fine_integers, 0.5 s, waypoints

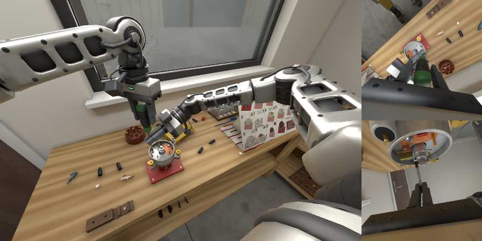R 437 -73 181, -8 90 -43, -100 -8 0, 6. L 437 -75 280, 0 -1 -100, 77 64 0, 46. Base. Head -27 38. Camera 117 -39 505, 71 -35 -61, -45 -89 0
43697,-7268,18111,-16005,14739,10175,551,43669,-7514,28001,13363,28391,-102,4606,0,0,0,-4648,6619

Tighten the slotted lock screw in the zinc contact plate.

43660,-7294,18152,-16000,14742,10142,752,43627,-7562,28063,-2481,31336,-71,4606,1,-1,0,-4645,6620
